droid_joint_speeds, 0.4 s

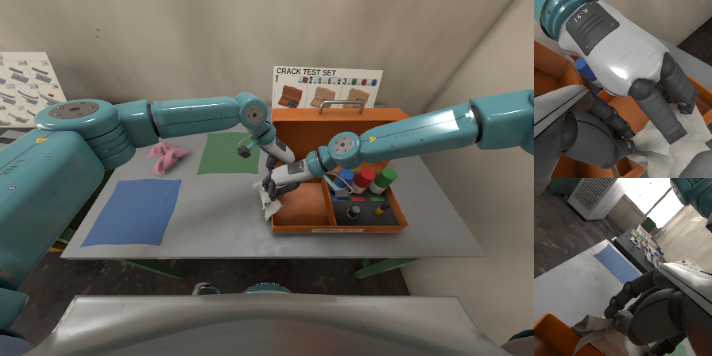R joints 103 34 -128 109 -26 13 102, 389 -25 951, 0 27 -96, 0 96 27, 0, tips 15 49 121, 29 52 124, 4 58 125. L joints 87 13 -95 79 98 -60 -26, 455 -25 951, -7 19 -98, 0 98 19, 0, tips 15 -46 122, 21 -55 125, 4 -55 125. Torso joints 352. Base. Head 0 54. Camera 126 0 1398, 58 0 -81, 0 -100 0

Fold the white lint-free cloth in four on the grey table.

[-0.19, 0.18, 0.09, -0.05, -0.14, 0.11, -0.08, 1.00, 0.000, 0.000, 0.000, 0.000, 0.000, 0.000, 0.000, 0.000, 0.000, -0.07, -0.19, -0.05, -0.21, -0.02, 0.06, -0.02, 1.00, 0.000, 0.000, 0.000, 0.000, 0.000, 0.000, 0.000, 0.000, 0.000, -0.001, 0.000, 0.000, 0.000, 0.00, 0.00]
